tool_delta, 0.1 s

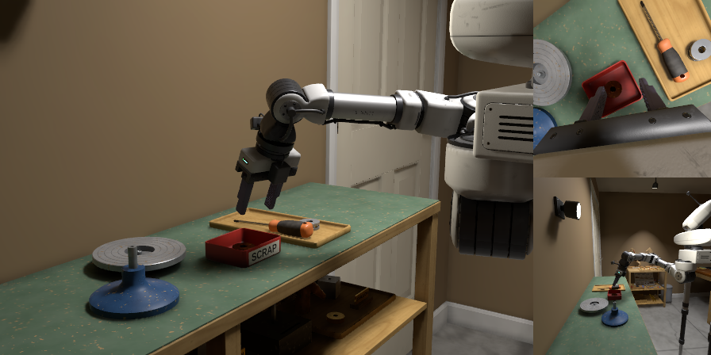R -22 307 1211, -25 91 32, 79 1 61, 58. Base. Camera 405, 0 21 98, 100 1 0

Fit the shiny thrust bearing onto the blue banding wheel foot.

R505533502491498517500
